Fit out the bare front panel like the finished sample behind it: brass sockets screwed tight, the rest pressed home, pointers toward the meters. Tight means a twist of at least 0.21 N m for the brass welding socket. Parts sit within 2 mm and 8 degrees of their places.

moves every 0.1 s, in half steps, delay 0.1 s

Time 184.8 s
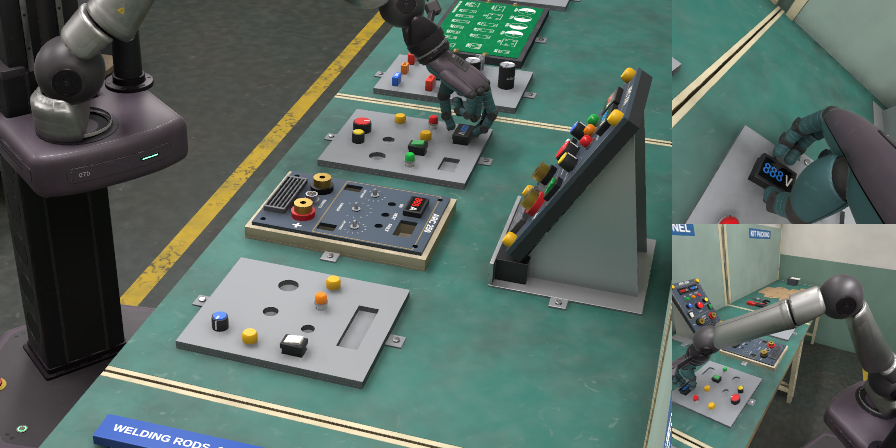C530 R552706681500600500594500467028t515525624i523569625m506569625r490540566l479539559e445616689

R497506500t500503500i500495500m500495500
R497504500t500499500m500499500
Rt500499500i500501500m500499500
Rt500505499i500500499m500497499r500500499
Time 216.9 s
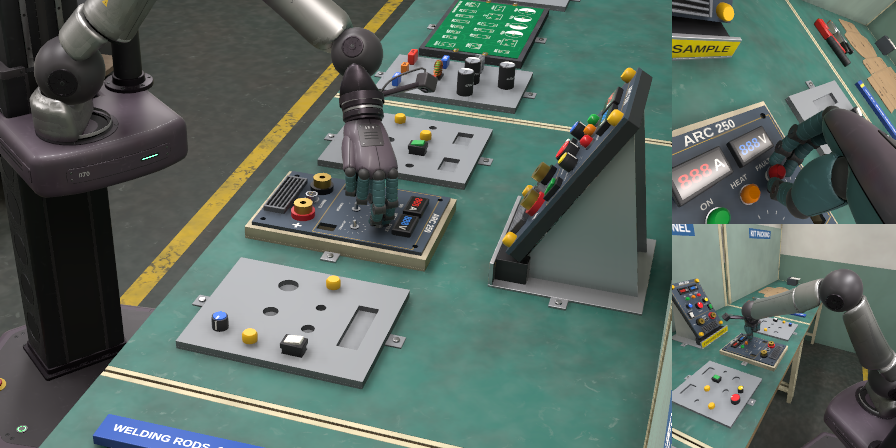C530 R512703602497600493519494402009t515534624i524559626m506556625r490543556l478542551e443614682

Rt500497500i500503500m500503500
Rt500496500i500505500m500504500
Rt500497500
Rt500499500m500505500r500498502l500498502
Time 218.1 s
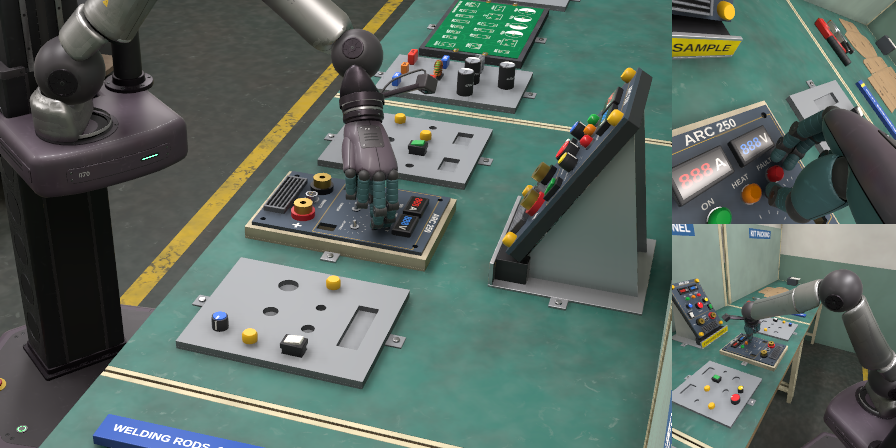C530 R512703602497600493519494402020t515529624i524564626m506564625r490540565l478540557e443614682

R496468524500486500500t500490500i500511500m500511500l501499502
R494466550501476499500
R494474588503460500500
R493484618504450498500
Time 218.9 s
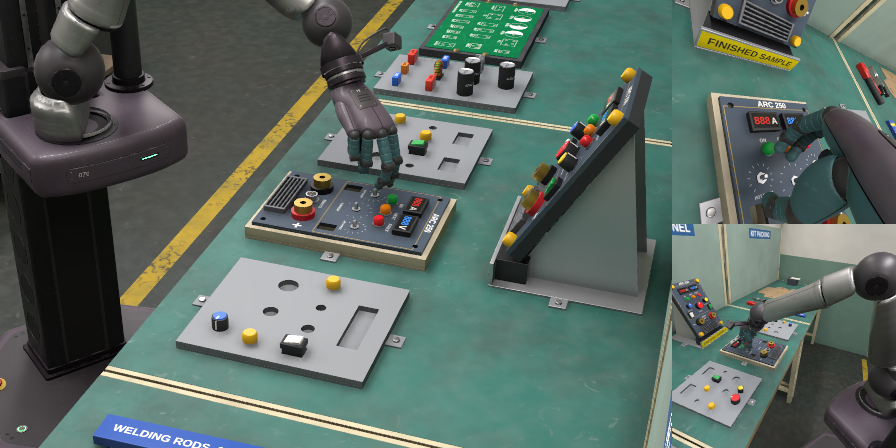C530 R511698631500600495559496419040t515519624i524575626m506575625r490540566l479539559e424602687

R489500650504438501500
R491498649504436501500
R491498649504436501500
R491498649504436501500
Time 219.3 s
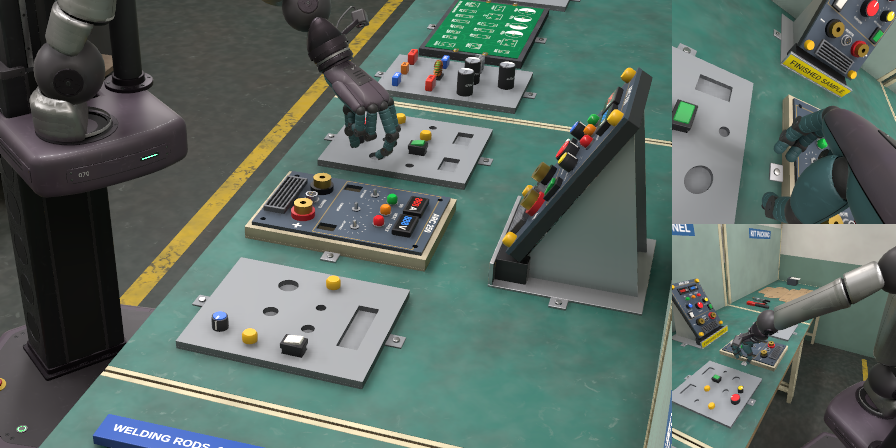C530 R510698652501600497580497441040t515519624i524575626m506575625r490540566l479539559e416598688

R491500649504438501500
R492500647504438501500
R493502632504444501500
R494504610504452501500
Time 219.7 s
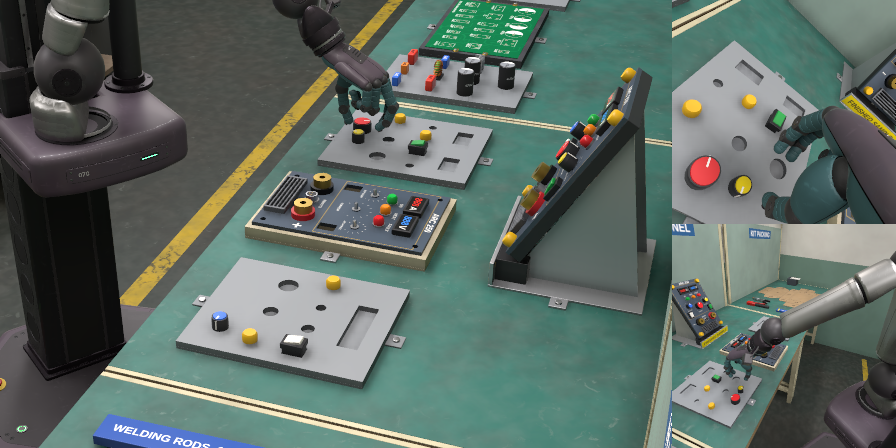C530 R509698678501600499597499475040t515519624i524575626m506575625r490540566l479539559e409596685

R493510579501464501500
R496516551501476501500
R496514527503486500500
hold
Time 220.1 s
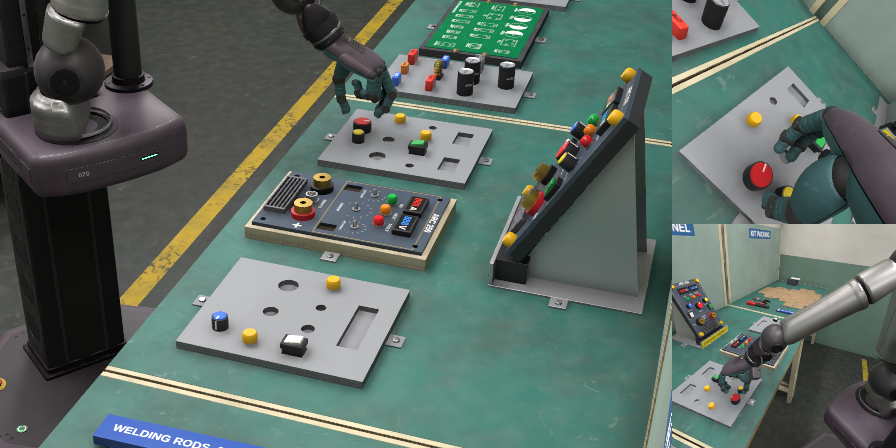C530 R509700688500600499600500491040t515519624i524575626m506575625r490540566l479539559e409596684

hold
hold
hold
R500512500
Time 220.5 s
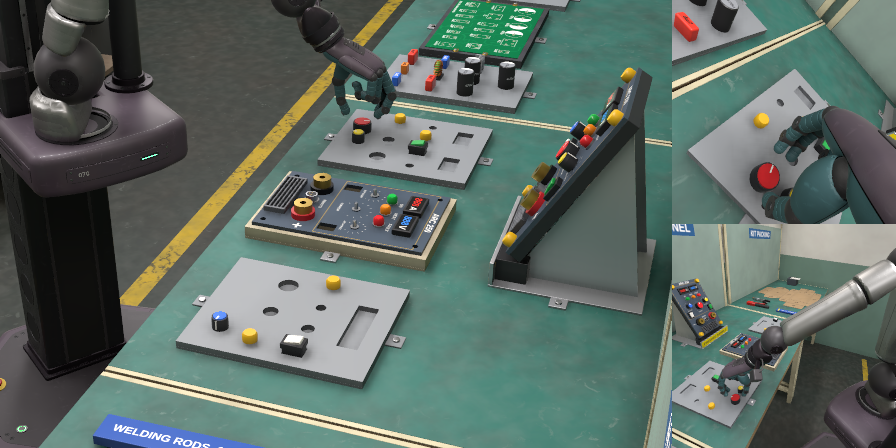C530 R509701689500600500600500492040t515519624i524575626m506575625r490540566l479539559e410596683

R501526501t500501500i500499500m500499500
R501534501t501505499i499496499m500497499r500500499
R500530500t500504501i500494500m500495500r499500500
R497522500t500504501i500495500m500495500
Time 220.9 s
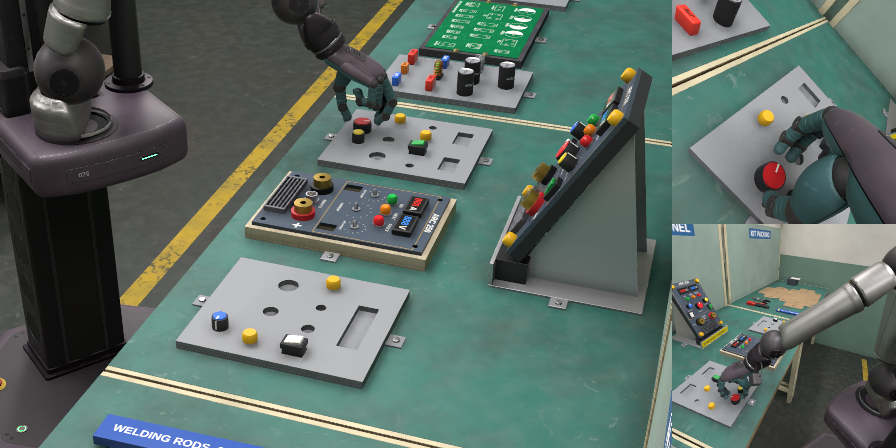C530 R509705689500600500600500492034t515523624i524572625m506572625r490540566l479539559e413597684

R497514500i500496500m500496500
Rt500505500i500495500m500495500
Rt500506500i500495500m500495500
R499502499t500501499i500499500m500495500
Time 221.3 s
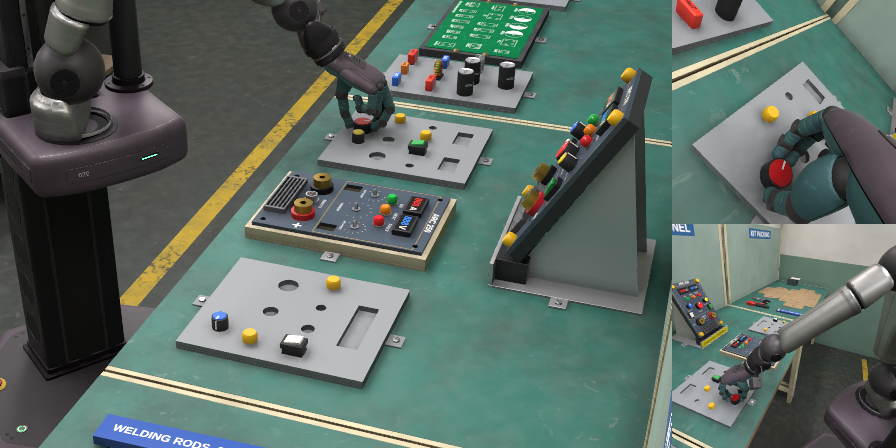C530 R509707689500600501600500492027t515525625i524567626m506567625r490540566l479539559e414598685

Rt501505498i499499499m500499499
Rt501510497i499497498m500498498r500500498l500501498
R497498500t501513497i499496499m500498498r500500497l501500497
R497494500t500511498i500495499m500496499l501500497
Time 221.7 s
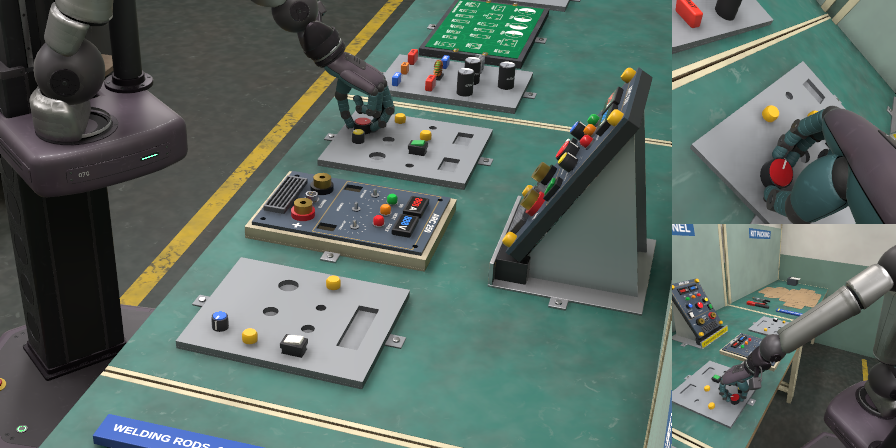C530 R509707689500600500600500492026t515526624i523567625m506567625r490540565l478539558e414598685

R497486500r500500497l501501498
R497468497r500500497l501501498
R497452489499502499500i499494499m500494498l500500498
R496446458499506499500t501510498r500500497l500500498
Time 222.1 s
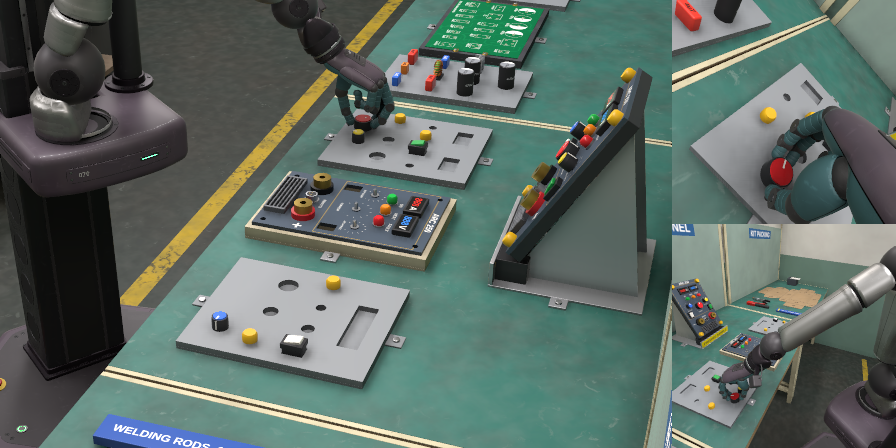C530 R509705689500600500600500492026t515527624i524567625m506568625r490540561l479540555e413597684

R493452424500510500500l500500498
R490466391500512500500r500501497l500501498
R490480372500514500500t501511497l500501498
R490490360500514500500r500501498
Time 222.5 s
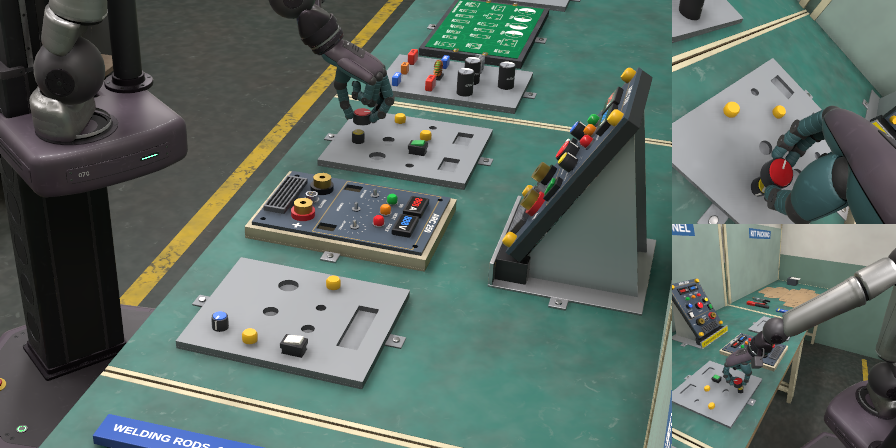C530 R508697674500600500599500486025t515526624i524567625m506567625r490541558l478541552e407596679

R490496357500514500500
R488498356500514500500
R488498356500516500500r500501499l500501499
R488498356500516500500
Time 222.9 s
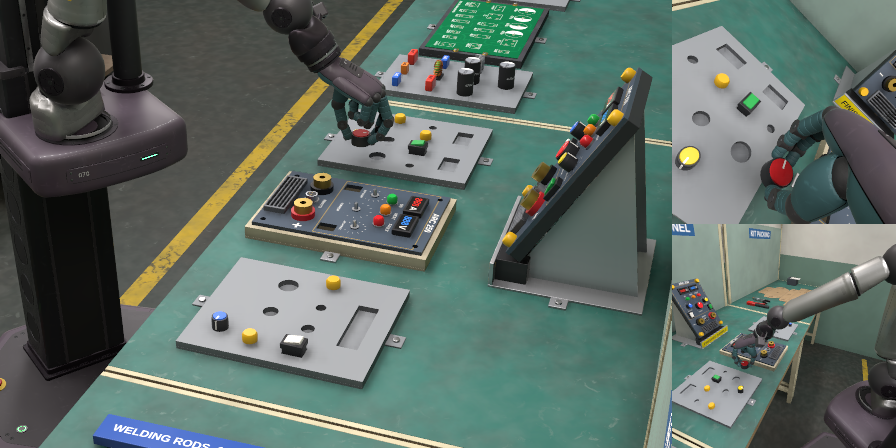C530 R507697654500600500598500479025t515527624i524567625m506567625r490541557l478541552e407596674

R488500356500516500500
R488498356499514499500
R488498359499514499500
R489498373499514499500
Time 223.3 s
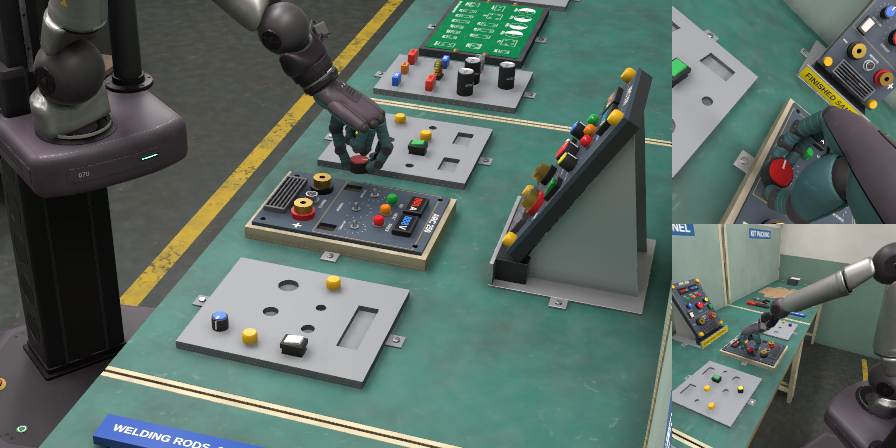C530 R506697628500600500596500470025t515527624i524567625m506567625r490542556l478542551e410598664

R489500393500512500500
R491508428
R493514458
R497514483
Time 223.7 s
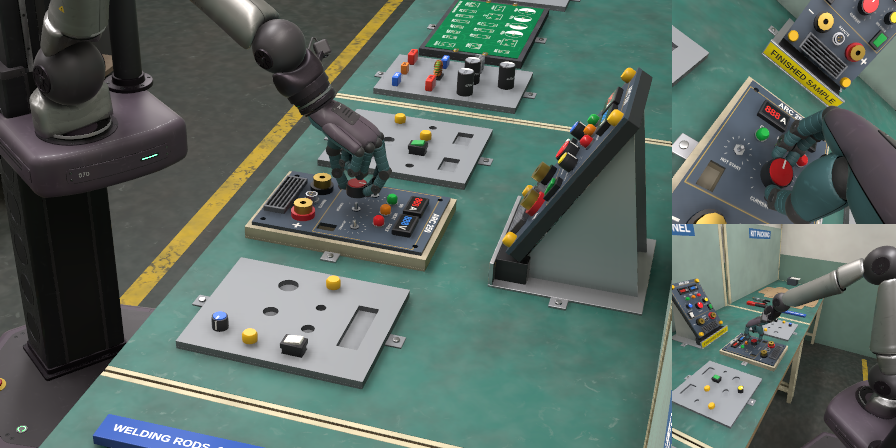C530 R505698615500600500594500466025t515527624i524567625m506567625r490542556l478542551e411601658

hold
hold
hold
hold
R496500502501502499500
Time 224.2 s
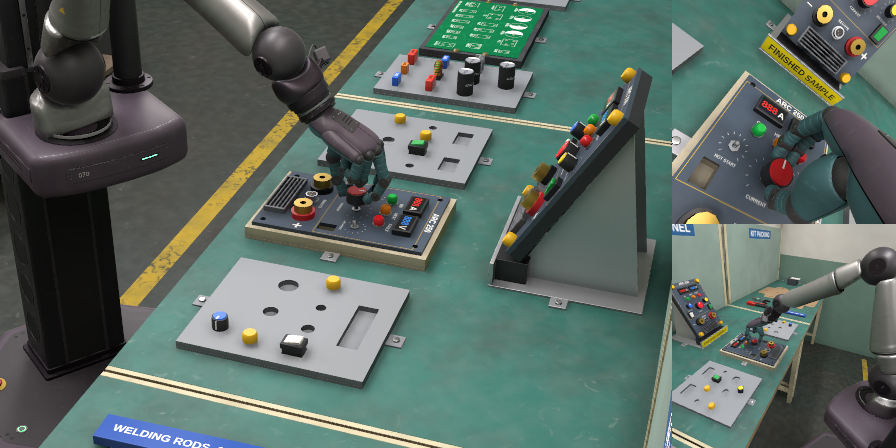C530 R505699614500600500594500465025t515527624i524567625m506567625r490542556l478542551e412601657

R496500502503504497500
R496502502
R496504502
R499506501t502511498i499494498r500501500
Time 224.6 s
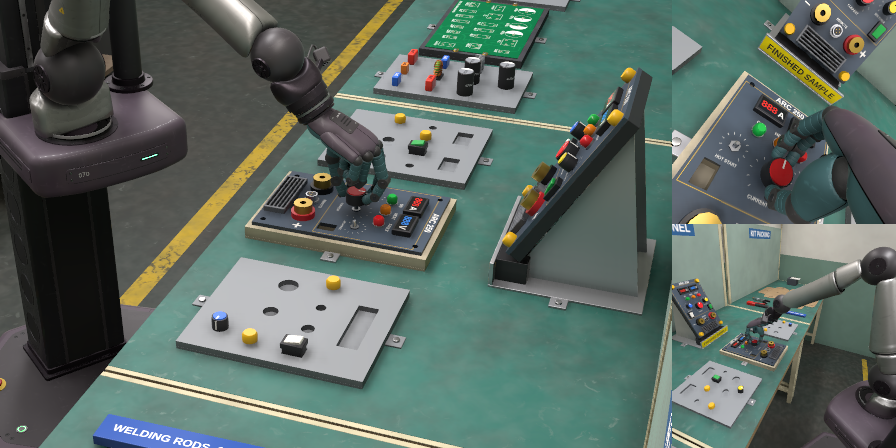C530 R505700614501600501593499464025t515527624i524567625m506567625r490542556l478542551e412601657

R499508501
R499508501
R497510500
hold
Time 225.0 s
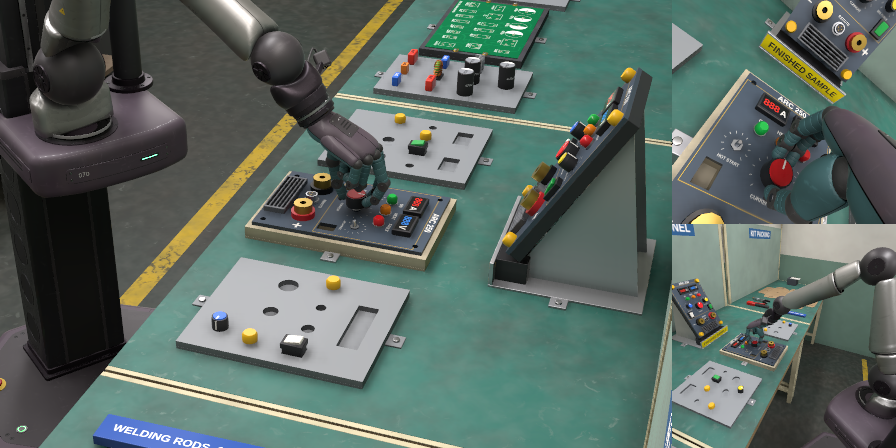C530 R505701614501600501593499464025t515526624i524567625m506567625r490543556l478542551e412602656

hold
hold
hold
R497504500
R497508500500498500500
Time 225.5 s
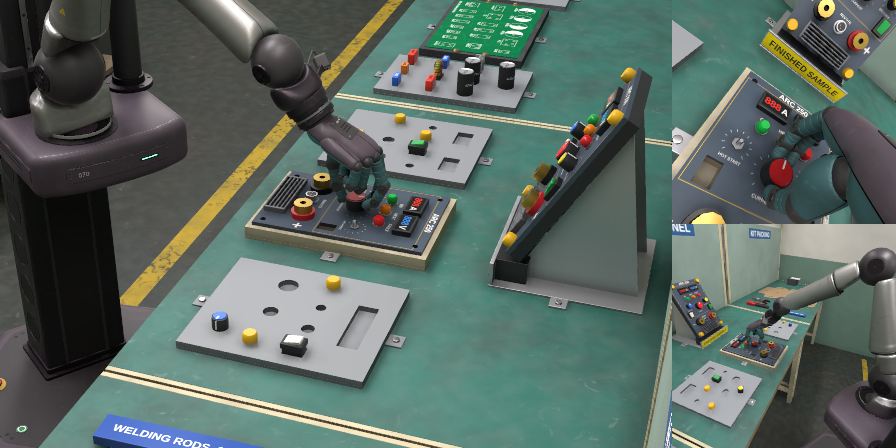C530 R505702614501600501593499464025t516526624i524567625m506567625r490543556l478542551e412602656

R497508500
R497506500t500509498i499496499m500496498
Rt500503500i500499500m500499500
Rt500499500i500501500m500501500
Rt500497500i500503500m500503500
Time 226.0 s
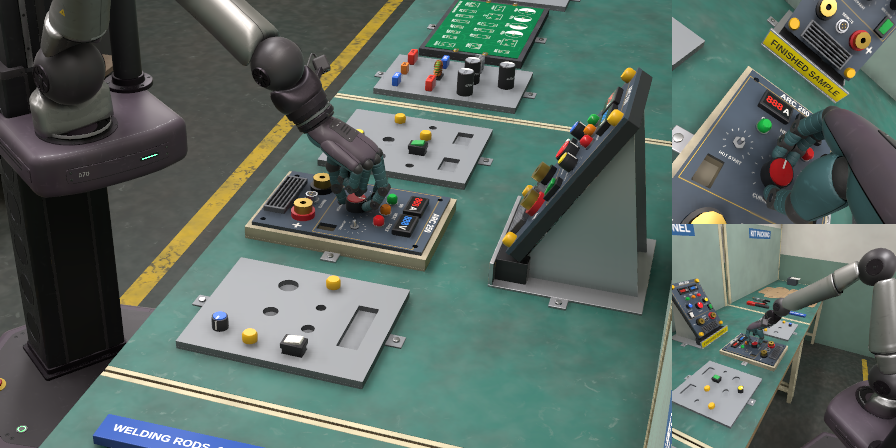C530 R505703614501600501594499465026t515525625i524567625m506567625r490543556l478542551e413602655

R496504502t500495500i500505500m500505500
Rt500495499i500506500m500506500r500499502l501498504
Ri500503500m500504500r500498506l500499503
Rt500499500r500499504l501498506
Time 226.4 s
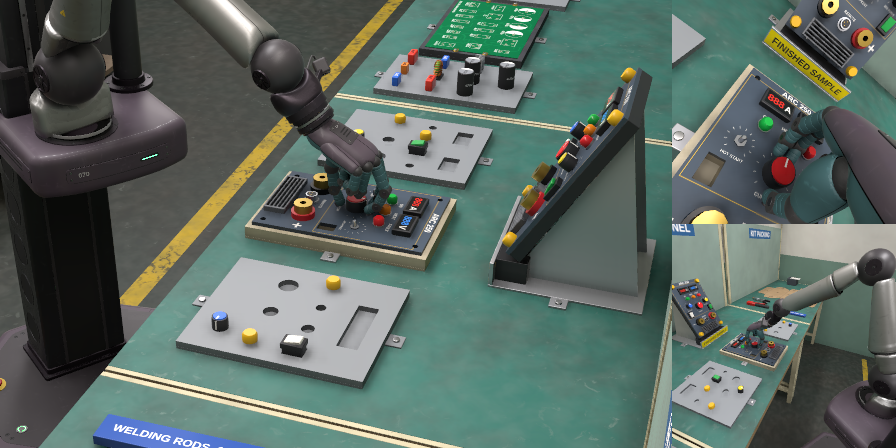C530 R505704614501600501594500465036t515521625i524572625m506572625r490542557l478541552e413602655

Rl500499503
Rr500500502l500500503
R499496501l500500502
Rr500500502
R499492501r500500502
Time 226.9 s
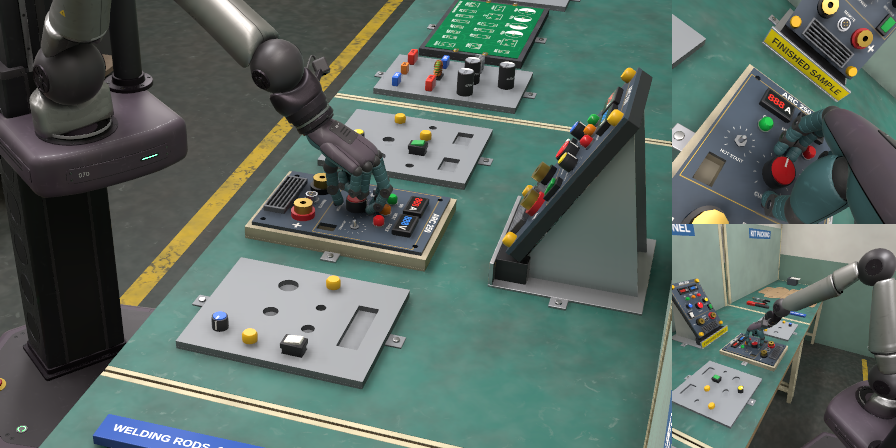C530 R505704614501600501594500465038t515520624i524573625m506574625r490541563l478540558e413602655

R497486500r500500502l501500501
R497476497t500504500i500497500m500496500r500499503l501499502
R487464485500508500500t500505499i500499500m500499500r500499501l501500501
R477456467499516499500t500503500i500497500m500497500r500499501
